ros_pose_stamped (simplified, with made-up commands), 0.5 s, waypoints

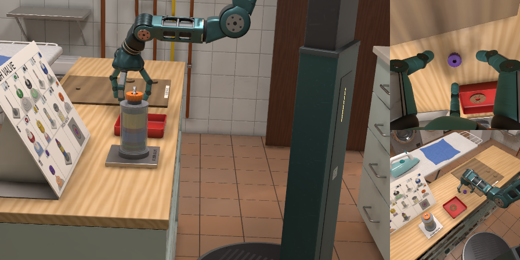R 466 144 48, 0 0 -100, -97 25 0, 88, tips 0 -52 152, 45 26 152, -45 26 152. Base. Camera -610 1795 618, 43 -84 -32, -88 -46 4
pose: {position: {x: 0.4656, y: 0.1444, z: 0.0476}, orientation: {x: 0.612, y: -0.791, z: -0.002, w: 0.000}}
gripper: {position: 0.0878}
thumb: {thumb_x: 0.0000, thumb_y: -0.0523, thumb_z: 0.1521}
index: {index_x: 0.0453, index_y: 0.0262, index_z: 0.1521}
middle: {middle_x: -0.0450, middle_y: 0.0260, middle_z: 0.1520}
base: {forward: 0.0000, left: 0.0000, turn_left: 0.000}

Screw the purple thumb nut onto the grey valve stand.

pose: {position: {x: 0.4668, y: 0.1453, z: 0.0195}, orientation: {x: 0.613, y: -0.790, z: -0.001, w: 0.000}}
gripper: {position: 0.0596}
thumb: {thumb_x: 0.0000, thumb_y: -0.0368, thumb_z: 0.1522}
index: {index_x: 0.0328, index_y: 0.0187, index_z: 0.1521}
middle: {middle_x: -0.0325, middle_y: 0.0186, middle_z: 0.1521}
base: {forward: -0.0005, left: 0.0000, turn_left: -0.001}
